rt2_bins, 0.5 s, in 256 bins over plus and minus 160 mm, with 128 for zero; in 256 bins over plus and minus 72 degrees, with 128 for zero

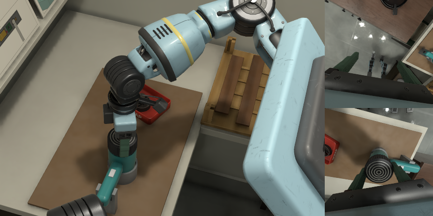R 520 -362 146, 1 0 -100, -20 98 0, 70. L 540 92 296, 0 0 -100, 0 -100 0, 110. Base. Camera 454 472 1151, -2 -69 -73, -100 -4 7

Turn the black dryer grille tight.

0 128 128 128 128 128 31 125 128 128 128 128 128 128 0 128 128 128
